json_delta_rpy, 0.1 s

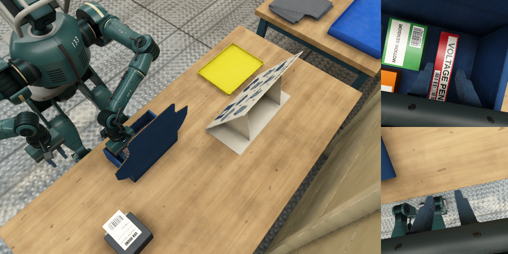R 373 -272 921, 15 0 -99, 0 -100 0, 35. L 508 -69 812, 37 -1 -93, 0 -100 1, 39. Base. Camera 997 -320 1873, -32 41 -85, 76 65 3

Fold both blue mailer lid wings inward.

{"right": {"position": {"x": 9.6, "y": 1.6, "z": 3.0}, "rotation": {"roll": 2.2, "pitch": -0.5, "yaw": -3.5}}, "left": {"position": {"x": 0.0, "y": 0.0, "z": 22.1}}}
